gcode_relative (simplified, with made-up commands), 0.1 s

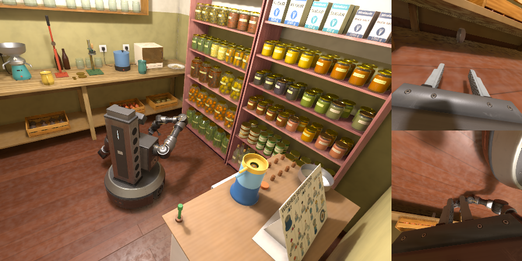R 393 75 374, 8 46 -88, -99 -5 -12, 16. L 538 667 51, 77 63 -14, 64 -77 0, 58. Base. Camera -1187 -868 1685, 81 22 -55, 33 -94 11

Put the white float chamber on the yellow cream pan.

T1 G91 G1 X0.0 Y0.5 Z0.3
T2 G91 G1 X-0.5 Y0.1 Z-0.1
M100 (base) 7.9 -0.1 -1.1
